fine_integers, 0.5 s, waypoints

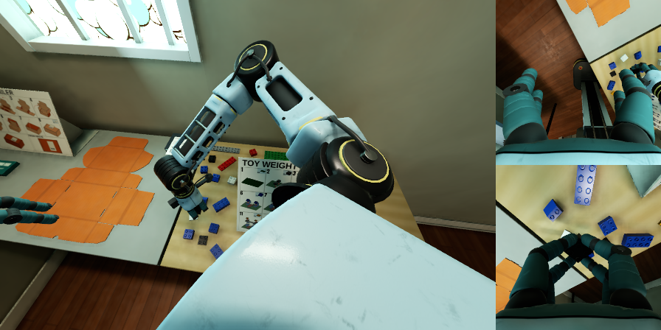R 375 -118 886, 1 1 -100, -99 16 -1, 3, tips 20 -8 130, 19 11 131, -19 11 130, -19 -11 130. L 458 153 1143, 0 0 -100, 0 -100 0, 112, tips 19 66 131, 19 -66 131, -19 -66 131, -19 66 131. Base. Head -52 54. Camera 99 -58 1440, 36 -46 -81, -79 -62 0
37504,-11786,88615,-20307,23842,19,306,1972,-818,12966,1857,1108,13052,-1857,1071,13033,-1857,-1072,13005,45770,15304,114338,31404,6,-37,11170,1857,6610,13104,1857,-6605,13105,-1857,-6606,13105,-1857,6614,13101,0,0,0,-9064,9415

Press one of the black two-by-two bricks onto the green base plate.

37694,-33106,89222,-20116,24155,89,0,1860,1038,11893,1957,-1992,10952,-1757,-1929,11033,-1757,1928,11105,45761,15271,114326,31416,8,-28,11170,1857,6610,13104,1857,-6605,13105,-1857,-6606,13105,-1857,6614,13101,0,4,1,-9040,9408
